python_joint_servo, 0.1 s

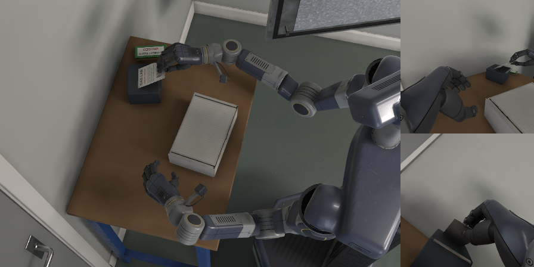R joints -1 44 4 51 94 -44 -92, 737 -51 1030, 65 58 -49, 36 33 87, 0, tips 15 43 123, 21 54 125, 4 53 125, -13 48 120, -28 50 109. L joints 7 26 30 101 50 -86 -12, 542 248 1032, 34 -65 -68, -92 -8 -38, 44, tips 14 -18 124, 21 -76 126, 4 -76 126, -12 -77 121, -28 -79 109. Torso joints 600. Base. Camera 135 659 2525, 23 -35 -91, -87 -50 -3
right.servo_j([-0.009, 0.762, 0.068, 0.892, 1.639, -0.776, -1.600])
right.gripper.move(0.000)
right.move_thumb(0.015, 0.043, 0.123)
right.move_index(0.021, 0.054, 0.125)
right.move_middle(0.004, 0.053, 0.125)
right.move_ring(-0.013, 0.048, 0.120)
right.move_little(-0.028, 0.050, 0.109)
left.servo_j([0.129, 0.449, 0.523, 1.769, 0.878, -1.507, -0.209])
left.gripper.move(0.044)
left.move_thumb(0.014, -0.018, 0.124)
left.move_index(0.021, -0.076, 0.126)
left.move_middle(0.004, -0.076, 0.126)
left.move_ring(-0.012, -0.077, 0.121)
left.move_little(-0.028, -0.079, 0.109)
torso.move(0.600)
base.move(0.000, 0.000, 0.000)

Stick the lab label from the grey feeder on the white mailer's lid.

right.servo_j([-0.013, 0.715, 0.010, 1.063, 1.508, -0.695, -1.401])
right.move_thumb(0.016, 0.054, 0.119)
right.move_index(0.021, 0.048, 0.123)
right.move_middle(0.004, 0.050, 0.123)
right.move_ring(-0.012, 0.049, 0.121)
left.move_thumb(0.015, -0.017, 0.124)
left.move_middle(0.004, -0.077, 0.126)
left.move_ring(-0.012, -0.077, 0.122)
